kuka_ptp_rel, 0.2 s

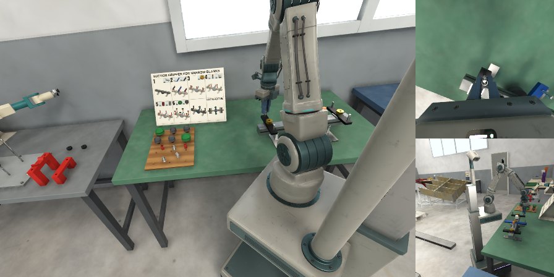R joints 34 20 -17 121 9 40 -45, 334 -315 938, 0 -1 -100, -21 -98 1, 14. Torso joints 512. Base. Camera -33 451 1451, 56 -54 -63, -74 -66 -9

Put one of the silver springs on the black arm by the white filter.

PTP_REL {A1 0.21, A2 0.70, A3 0.21, A4 0.16, A5 0.35, A6 -0.82, A7 -0.29}
GRIP(0.0)
